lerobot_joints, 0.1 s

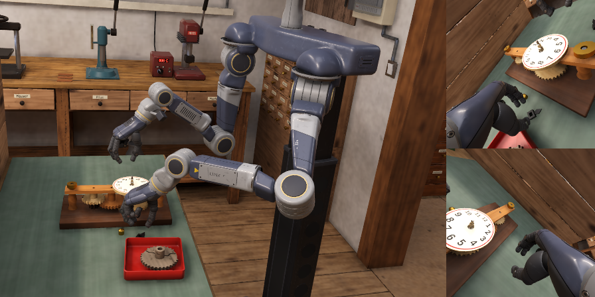R joints 17 11 -18 115 0 -88 5, 465 -201 136, 0 0 -100, 100 -4 0, 29, tips 15 25 124, 24 68 125, 6 69 125, -10 40 66, -21 39 59. L joints 46 53 -93 91 48 -51 8, 503 79 68, 0 0 -100, -76 65 0, 30, tips 15 -25 125, 24 -69 126, 6 -69 125, -10 -40 66, -21 -39 59. Torso joints 694. Base. Camera 870 1187 777, -44 -81 -38, -89 45 9
{"right_j1.pos": 16.7, "right_j2.pos": 10.7, "right_j3.pos": -18.0, "right_j4.pos": 114.8, "right_j5.pos": 0.5, "right_j6.pos": -87.7, "right_j7.pos": 4.5, "right_grip.pos": 30, "right_thumb_x.pos": 15.0, "right_thumb_y.pos": 24.6, "right_thumb_z.pos": 124.3, "right_index_x.pos": 23.6, "right_index_y.pos": 68.2, "right_index_z.pos": 124.8, "right_middle_x.pos": 6.1, "right_middle_y.pos": 69.1, "right_middle_z.pos": 125.5, "right_ring_x.pos": -9.6, "right_ring_y.pos": 40.0, "right_ring_z.pos": 66.1, "right_little_x.pos": -21.3, "right_little_y.pos": 38.9, "right_little_z.pos": 59.3, "left_j1.pos": 45.9, "left_j2.pos": 52.8, "left_j3.pos": -93.4, "left_j4.pos": 91.4, "left_j5.pos": 47.8, "left_j6.pos": -51.5, "left_j7.pos": 8.4, "left_grip.pos": 31, "left_thumb_x.pos": 15.2, "left_thumb_y.pos": -24.5, "left_thumb_z.pos": 124.5, "left_index_x.pos": 24.1, "left_index_y.pos": -69.0, "left_index_z.pos": 125.6, "left_middle_x.pos": 6.0, "left_middle_y.pos": -69.2, "left_middle_z.pos": 125.0, "left_ring_x.pos": -9.6, "left_ring_y.pos": -40.0, "left_ring_z.pos": 65.8, "left_little_x.pos": -21.1, "left_little_y.pos": -39.1, "left_little_z.pos": 59.4, "t1.pos": 694.0, "forward.pos": 0.0, "left.pos": 0.0, "turn_left.pos": 0.0}

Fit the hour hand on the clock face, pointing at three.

{"right_j1.pos": 22.5, "right_j2.pos": 0.5, "right_j3.pos": -14.3, "right_j4.pos": 118.8, "right_j5.pos": 7.5, "right_j6.pos": -82.7, "right_j7.pos": -10.8, "right_grip.pos": 30, "right_thumb_x.pos": 15.1, "right_thumb_y.pos": 24.7, "right_thumb_z.pos": 124.3, "right_index_x.pos": 23.6, "right_index_y.pos": 68.3, "right_index_z.pos": 124.8, "right_middle_x.pos": 6.1, "right_middle_y.pos": 69.5, "right_middle_z.pos": 125.5, "right_ring_x.pos": -9.7, "right_ring_y.pos": 40.1, "right_ring_z.pos": 65.6, "right_little_x.pos": -20.7, "right_little_y.pos": 39.0, "right_little_z.pos": 58.9, "left_j1.pos": 46.1, "left_j2.pos": 51.9, "left_j3.pos": -94.1, "left_j4.pos": 90.2, "left_j5.pos": 47.1, "left_j6.pos": -50.2, "left_j7.pos": 7.5, "left_grip.pos": 30, "left_thumb_x.pos": 15.1, "left_thumb_y.pos": -24.6, "left_thumb_z.pos": 124.5, "left_index_x.pos": 24.2, "left_index_y.pos": -69.0, "left_index_z.pos": 125.6, "left_middle_x.pos": 6.0, "left_middle_y.pos": -69.3, "left_middle_z.pos": 124.9, "left_ring_x.pos": -9.5, "left_ring_y.pos": -39.8, "left_ring_z.pos": 65.2, "left_little_x.pos": -20.9, "left_little_y.pos": -39.0, "left_little_z.pos": 59.4, "t1.pos": 694.0, "forward.pos": 0.0, "left.pos": 0.1, "turn_left.pos": 0.0}
